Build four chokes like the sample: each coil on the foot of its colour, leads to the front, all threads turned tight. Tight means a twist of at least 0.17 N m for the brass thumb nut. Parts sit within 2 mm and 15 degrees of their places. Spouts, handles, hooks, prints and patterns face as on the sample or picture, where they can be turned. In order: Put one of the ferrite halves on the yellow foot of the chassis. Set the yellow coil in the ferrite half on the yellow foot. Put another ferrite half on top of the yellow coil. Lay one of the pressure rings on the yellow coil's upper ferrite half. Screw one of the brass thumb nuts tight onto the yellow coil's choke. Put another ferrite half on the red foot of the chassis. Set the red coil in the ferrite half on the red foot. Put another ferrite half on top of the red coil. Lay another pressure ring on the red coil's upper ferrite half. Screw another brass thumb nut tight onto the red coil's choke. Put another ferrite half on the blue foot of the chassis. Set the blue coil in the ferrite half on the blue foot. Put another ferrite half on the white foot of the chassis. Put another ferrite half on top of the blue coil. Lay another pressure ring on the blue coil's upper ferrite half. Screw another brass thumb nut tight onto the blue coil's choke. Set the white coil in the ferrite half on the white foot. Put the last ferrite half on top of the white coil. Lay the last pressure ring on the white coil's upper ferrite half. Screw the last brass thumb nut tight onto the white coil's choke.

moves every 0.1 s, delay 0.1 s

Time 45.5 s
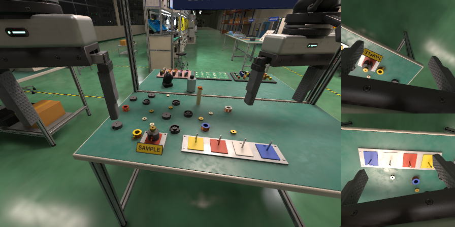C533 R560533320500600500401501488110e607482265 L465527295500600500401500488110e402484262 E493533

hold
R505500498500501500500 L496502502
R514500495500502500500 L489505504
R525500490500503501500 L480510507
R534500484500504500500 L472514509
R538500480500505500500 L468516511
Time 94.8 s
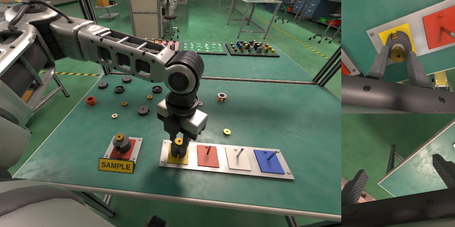C544 R619529236500600500419500558110e614506172 L508581308500600500584500445032e440515329 E524545

L500499500500445500500e499497500
L500500500500445500500
L500500500500445500500
L500500500500445500500e501495499
L500500500500445500500
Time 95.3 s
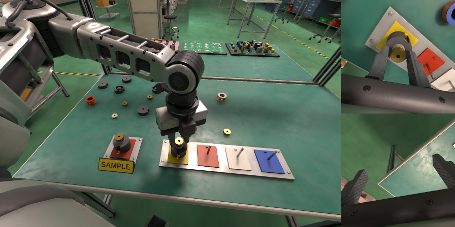C544 R619529236500600500419500558110e614506172 L508581308500600500590500543032e440514329 E524545

L500500500500445500500
L500500500500445500500e502495499
L500500500500445500500
L500500500500445500500
L500500500500445500500
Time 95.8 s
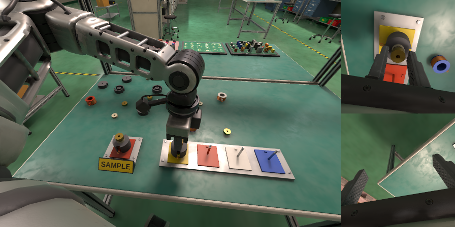C544 R619528236500600500419500558110e614506172 L508580308500600500511500599032e441511328 E524545

L500500500500445500500e499496500
L500500500500445500500
L500500500500445499500e499496499
L500500500500445499500
L500500500500445500500e501494499
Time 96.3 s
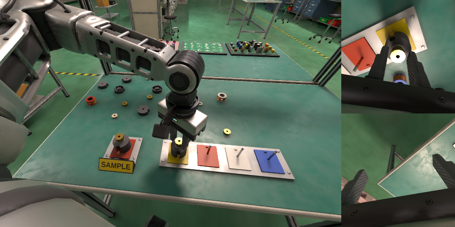C544 R619529236500600500419500558110e614506172 L508581308500600500421500561032e441510328 E524545

L500500500500445500500
L500500500500445500500
L500500500500444500500e501495499
L500500500500444500500
L500500500500445500500
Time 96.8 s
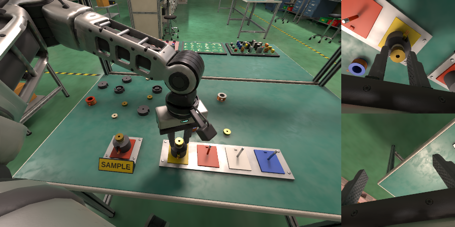C544 R619529236500600500419500558110e614506172 L508581308500600500407500464032e441508327 E524545

L500500500500454499500e501495498
L500500500500474499500
hold
hold
L500500500500501500482
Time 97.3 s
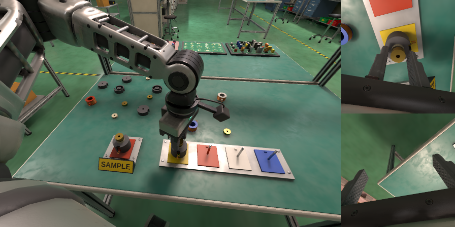C544 R619528236500600500419500558110e614506172 L508581308500600500447500415032e441505327 E524545

hold
hold
L500500500
L500500500500508500500
L500500500500529500500
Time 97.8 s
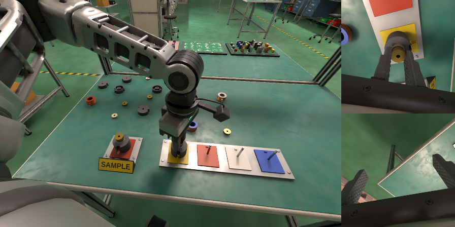C544 R619528236500600500419500558110e614506172 L508581308500600500446500416022e441506327 E524545

L500500500500547500490
L500500500500554501500
L500500500500556501500e501502501
L500500500500556500500
L500500500500555500500
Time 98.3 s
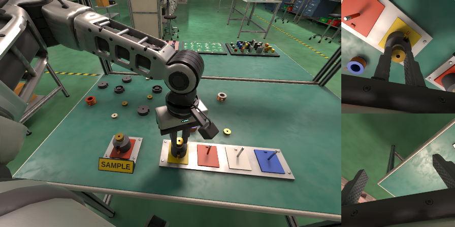C544 R619528236500600500419500558110e614506172 L509581308500600500402500479022e441508328 E524545

L500500500500555500500e499504501
L500500500500556500500
L500500500500556500500
L500500500500555500500e500501500
L500500500501555500500
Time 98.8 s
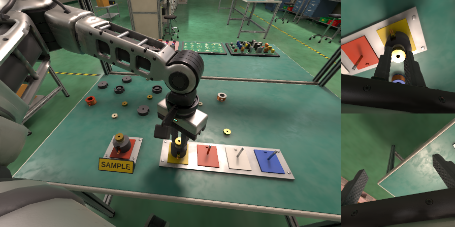C544 R619529236500600500419500558110e614506172 L509581308500600500432500573022e441511328 E524545

L500500500501555500500
L500500500500556500500
L500500500501556500500e501501500
L500500500501555500500
L500500500500555500500
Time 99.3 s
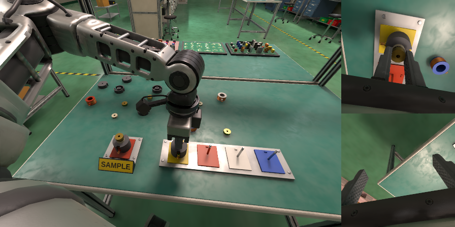C544 R619528236500600500419500558110e614506172 L509581308500600500527500596022e441512328 E524545

L500500500500556500500
L500500500500556500500e498502501
L500500500500555500500
L500500500500555500500
L500500500500555500500e500501500
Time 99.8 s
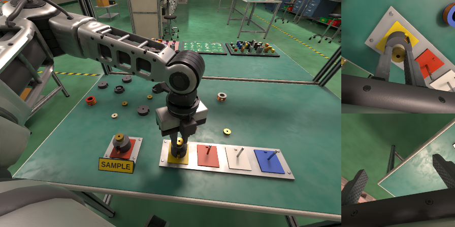C544 R619529236500600500419500558110e614506172 L509581308500600500596500527022e440514329 E524545

L500500500500555500500
L500501500500556500500
L500501500500556500500e500501500
L500501500500555500500
L500501500500555500500
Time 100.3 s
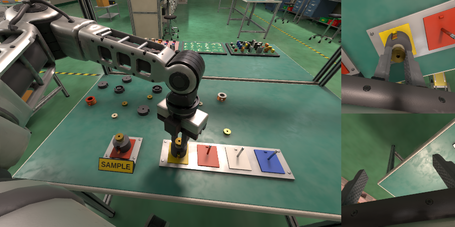C544 R619528236500600500419500558110e614506172 L509581308500600500573500431022e440515329 E524545

L500501500500555500500
L500501500500547500500e500500500
L500501500500526500500
L500501500500508500500
hold
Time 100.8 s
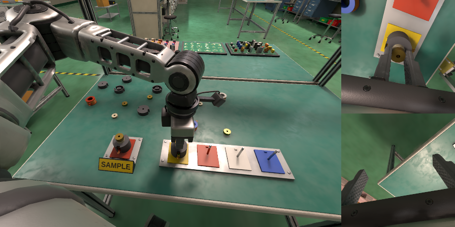C544 R619529236500600500419500558110e614506172 L508581308500600500498500400022e440516329 E524545

hold
L500501500500500500510
hold
hold
hold
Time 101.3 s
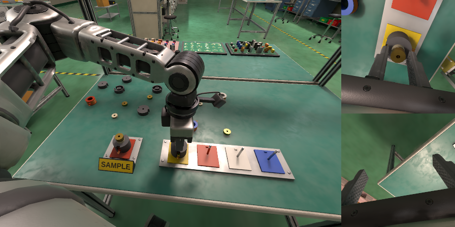C544 R619529236500600500419500558110e614506172 L508581308500600500496500400032e440516329 E524545

L500499500500491500500
L500499500500470500500
L500500500500452500500
L500500500500446500500
L500500501500445500500e501495499
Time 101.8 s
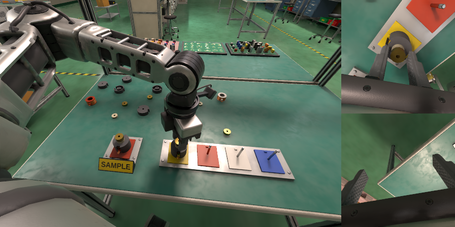C544 R619529236500600500419500558110e614506172 L508581308500600500544500410032e440516329 E524545

L500500500500445500500
L500500500500445500500
L500500500500444500500
L500500500500444500500e499497500
L500500500500445500500
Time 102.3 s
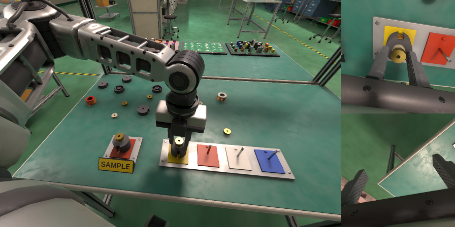C544 R619528236500600500419500558110e614506172 L508581308500600500600500492032e440515329 E524545

L500500500500445500500
L500500500500445500500e501495499
L500500500500445500500
L500500500500445500500
L500500500500444500500
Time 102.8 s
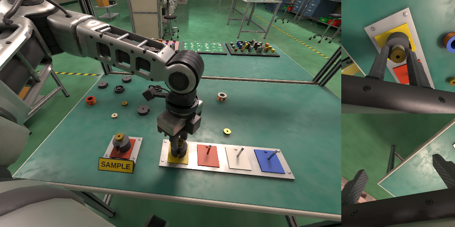C544 R619528236500600500419500558110e614506172 L508581308500600500559500581032e440513329 E524545

L500500500500444500500e502495499
L500500499500445500500
L500500500500445500500
L500500500500445500500e502495499
L500500500500445500500
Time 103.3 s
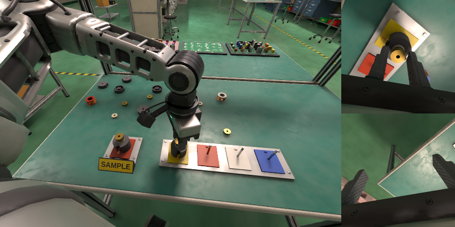C544 R619528236500600500419500558110e614506172 L508581308500600500471500596032e441511328 E524545

L500500500500444500500
L500500500500444500500
L500500500500445500500e501495499
L500500500500445500500
L500500500500445500500
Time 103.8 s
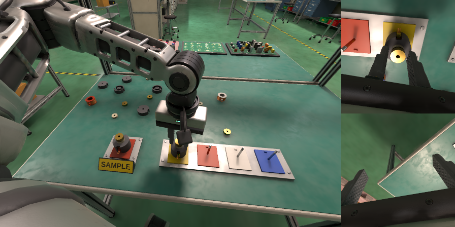C544 R619528236500600500419500558110e614506172 L508581308500600500403500525032e441509328 E524545

L500500500500445500500e500495499
L500500500500444500500
L500499500500444500500
L500500500500453500500
L500500500500474500500
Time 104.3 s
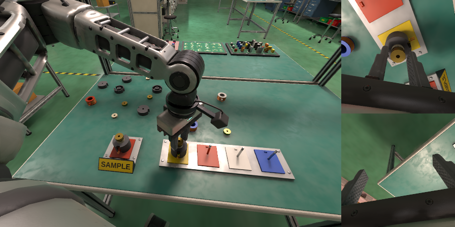C544 R619528236500600500419500558110e614506172 L508581308500600500435500424032e441507327 E524545

hold
hold
L500500500501501500482
Le501495499
L500500500500500500500
